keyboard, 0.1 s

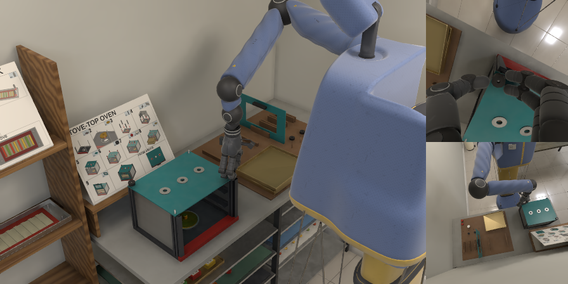R 49 1213 1683, 0 100 0, -38 0 -93, 27, tips 0 -25 158, 15 24 160, -15 24 161. Base. Camera 1440, -1 54 84, 100 2 0

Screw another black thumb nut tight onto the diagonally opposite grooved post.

> w1 q10
